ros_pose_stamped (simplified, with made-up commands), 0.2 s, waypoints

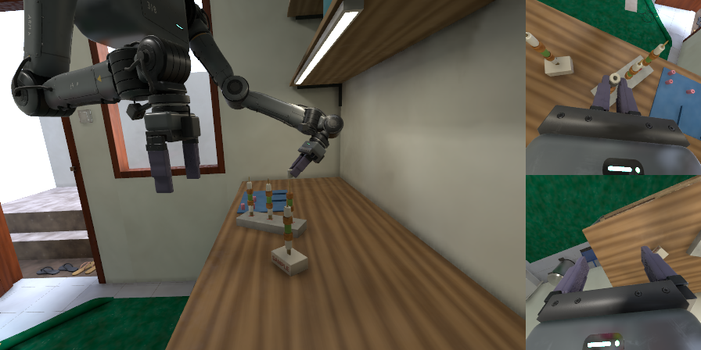R 239 -290 298, 0 0 -100, 0 100 0, 94. L 423 124 220, -64 -30 -71, -42 91 0, 17. Base. Camera 488 -696 394, -20 96 -21, 98 20 -6
right_pose: {position: {x: 0.2390, y: -0.2901, z: 0.2980}, orientation: {x: -0.001, y: 1.000, z: 0.000, w: 0.000}}
right_gripper: {position: 0.0940}
left_pose: {position: {x: 0.4229, y: 0.1241, z: 0.2201}, orientation: {x: 0.199, y: -0.903, z: 0.083, w: 0.372}}
left_gripper: {position: 0.0168}
base: {forward: 0.0000, left: 0.0000, turn_left: 0.000}

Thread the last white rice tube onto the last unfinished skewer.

right_pose: {position: {x: 0.2393, y: -0.2899, z: 0.2981}, orientation: {x: -0.001, y: 1.000, z: 0.000, w: 0.001}}
left_pose: {position: {x: 0.4196, y: 0.1227, z: 0.2160}, orientation: {x: 0.199, y: -0.902, z: 0.083, w: 0.373}}
left_gripper: {position: 0.0153}
